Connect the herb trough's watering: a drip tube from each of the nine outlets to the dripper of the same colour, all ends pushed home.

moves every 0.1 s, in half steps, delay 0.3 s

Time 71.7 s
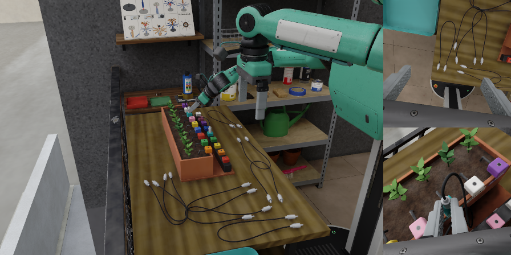C526 R495653605433572520529500596012e600602657 L538580437500600500479500598110e613537382

R504498499
hold
hold
hold
hold
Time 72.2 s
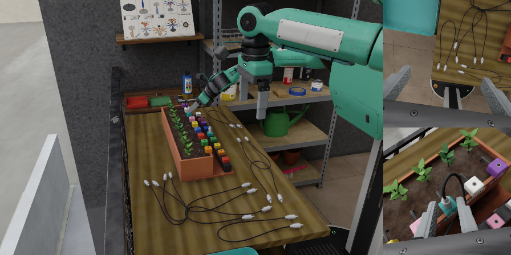C526 R495653605433571520529500596030e600602657 L538579437500600500479500598110e614537382

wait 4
R502496498
hold
hold
hold
R515484495501498494510 L510504478
R529464490502496487500 L520512455
R537432482502494481500 L532522426
R540410474501492475500 L538528407
R537404460502490469500 L541530398
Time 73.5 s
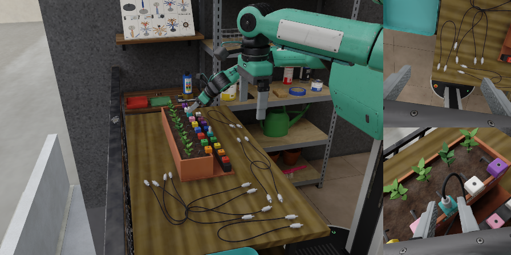C526 R496652604434572520528499596040e600602657 L538580436500600500479500598110e614538381

R534414444502488467500e447490472 L539530398e560530451
R537442419502488469500e432502455 L537530399e562530455
R541472402502490469500e423514442 L538528403e557530460
R547492390502490469500e419520431 L536526413e551528467
R547498389502490469500e419520422 L528522427
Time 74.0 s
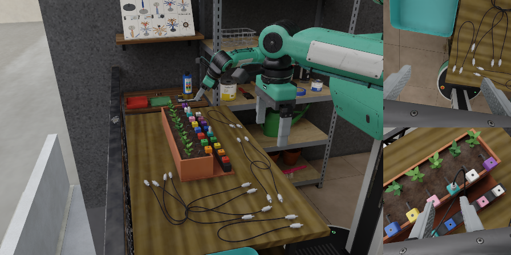C526 R505632596450585517520492598040e595597655 L547587413500600500479500598110e628546367

R547500389502490469500e423506424 L521514451
R547500390502490469500e428480429 L513506471
R550500392502488469500e430456426 L508502488
R548500392500488469500e436448427
R548500392500490469500e439442419
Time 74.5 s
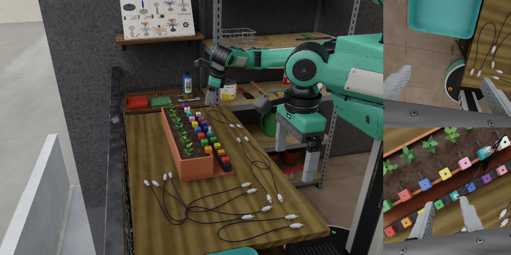C526 R516629568474595515508487599040e575600639 L554594392500600500479500598110e642552359

R548498392502490469500e444444415
R549498390502490469500e447438407
R549498390500490469500e454438403
R548498394500490469500e461456400 Le495494503
R548498394500488469500e466470391
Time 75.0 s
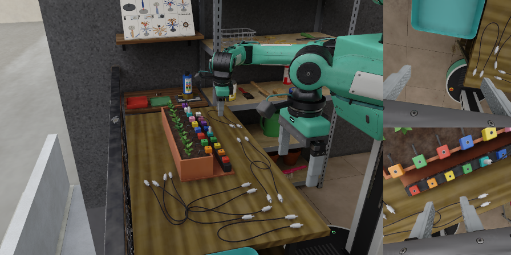C526 R528629540500599516494485599040e559587619 L555594391500600500479500598110e643553358

R545518401500490469500e472492393 Le492508502
R541534408500490469500e480514400
R533566432500490469500e488552419
R525590454500490469500e492568432
R519606474500490469500
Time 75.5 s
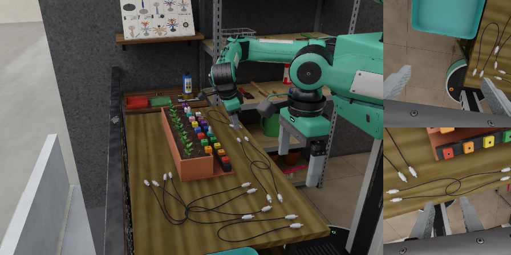C526 R540630511526595518480487597040e549575592 L555594390500600500479500598110e643552358

R516610480500488469500
R515604483500488471500
R515602483501490473500 L502498502
R513586485502492477500e516558440
R512568489500494482500
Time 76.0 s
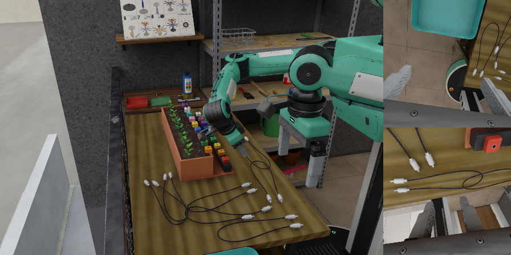C526 R546653499549584523468493594040e548592574 L555594390500600500479500598110e643554358

R507544494500496488500
R506528499501498494500
R502510500500498498500
hold
hold
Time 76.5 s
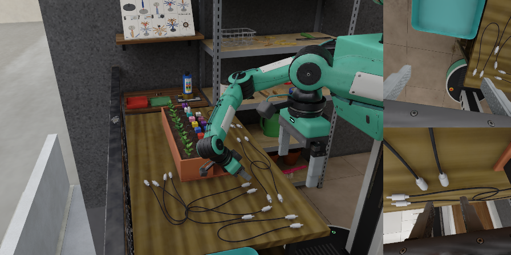C526 R549674495564572528461499592040e551607562 L555594390500600500479500598110e643553358

R502498502
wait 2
R501498504 L503496504
R501500506 L503496505
L503496505
hold
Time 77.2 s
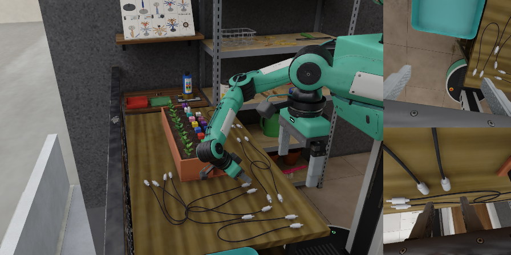C526 R550676494564572528460500592040e552608560 L555594390500600500479500598110e643553358

hold
R503512504500500498485
R505526505
R505534505502498498500
R503532504
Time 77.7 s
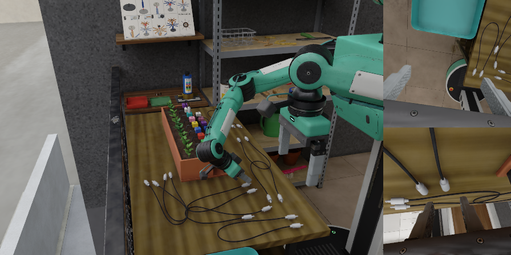C526 R549676495564572528460500592040e552608561 L555594391500600500479500598110e643553358

R502524502500500500500
R502514502
hold
hold
hold
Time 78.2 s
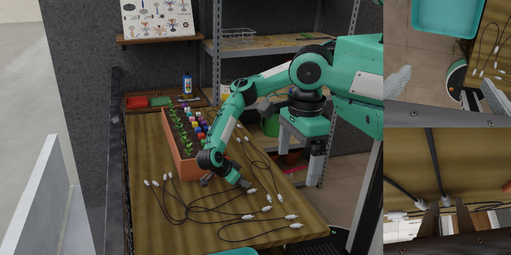C526 R550684495565570529459500591025e554613558 L555594391500600500479500598110e643553358

R501498504500500500475
hold
hold
R502498502
hold
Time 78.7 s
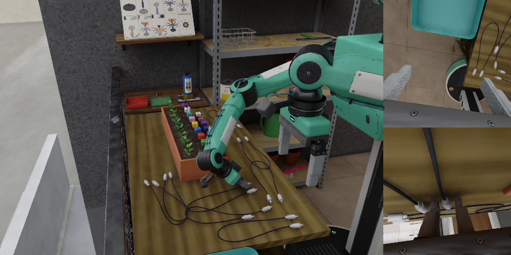C526 R550684495565570529460500591014e554613558 L555594391500600500479500598110e643553358

hold
R498476500496500511500
R495450497492502522500
R490420490490504531500e478436541
R489400484488504533500e479426537
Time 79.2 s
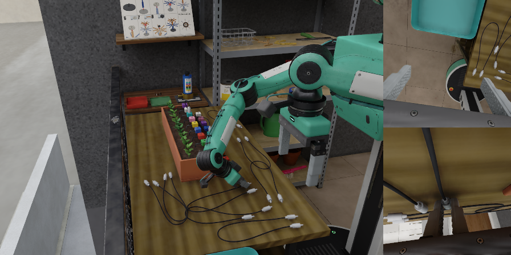C526 R550684495565570529460500591013e554613558 L555594391500600500479500598110e643553358

R483388477487504537500e481420528
R482390471487504537500e486420519
R479388467487504537500
R477390466489504535500
R474390464487504537500
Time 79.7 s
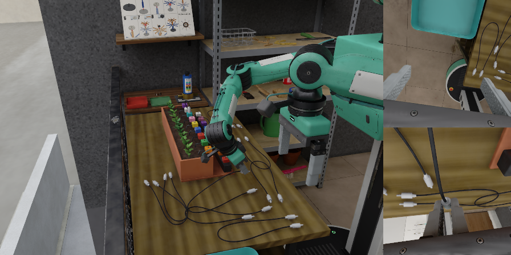C526 R547664492544587520462497593013e549597568 L555594391500600500479500598110e643553358

R476390464487504537500e500424492
R476388464487504537500e503424493
R476388464487504537500e506426491
R475388466488504539500e510426488
R477386466488504539500e513426485
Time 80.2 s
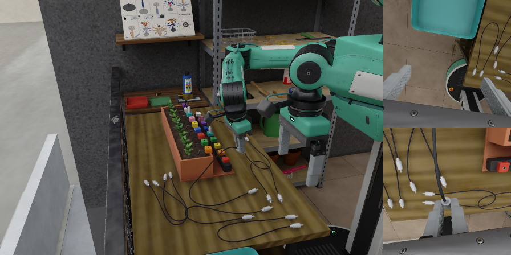C526 R540636482513599509467496594013e547577570 L555594391500600500479500598110e643553358

R477382468488504539500
R480384471487502537500
R481380477487502537500
R482380481487504537500e523430493
R485378487488504539500
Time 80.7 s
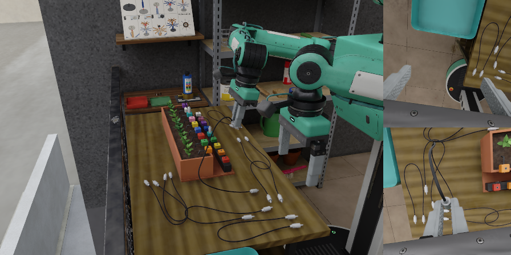C526 R533606472478598498472496596013e550557567 L555594391500600500479500598110e643553358

R488376490488504539500
R490376492487504537500
R493376493488504533500e528444496
R497378496493502524500e529444494
R504386501495502513500e529452492
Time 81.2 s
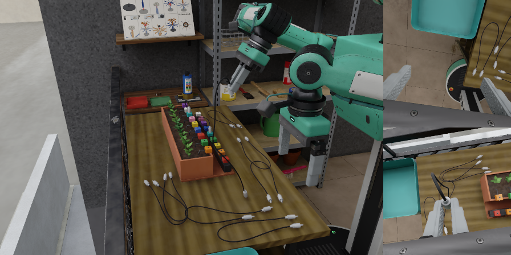C526 R529575467447584488476498597013e556539566 L555594391500600500479500598110e643553358

R525432511497500507500e519470502
R543486520
R550544527
R551582529
R548604527e479532518
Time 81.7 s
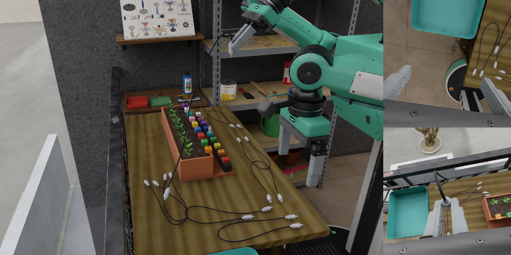C526 R529547466432572484478500597013e563526566 L555594390500600500479500598110e643553358

R548606527e480532514
R547606529e480536512
R543606532e480542512
R534604538e480544514
R522604547e478548525
